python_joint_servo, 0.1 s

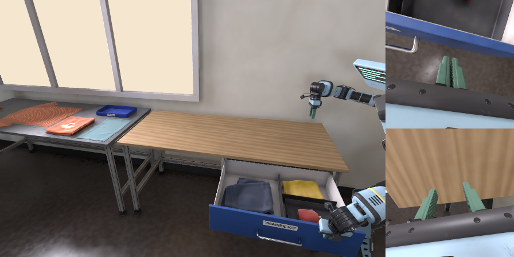R joints 118 32 -74 94 95 -102 46, 522 -136 379, -4 9 -99, 30 -95 -10, 50. L joints 93 87 -100 53 133 -72 -120, 324 704 144, 10 -36 -93, -96 -29 1, 5. Torso joints 384. Base. Camera 455 1591 1031, 49 -76 -44, -85 -53 -3
right.servo_j([2.060, 0.557, -1.288, 1.645, 1.660, -1.781, 0.798])
right.gripper.move(0.050)
left.servo_j([1.630, 1.523, -1.744, 0.933, 2.323, -1.258, -2.103])
left.gripper.move(0.005)
torso.move(0.384)
base.move(0.000, 0.000, 0.000)

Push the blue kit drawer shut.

left.servo_j([1.542, 1.450, -1.771, 0.813, 2.450, -1.246, -2.207])
left.gripper.move(0.007)
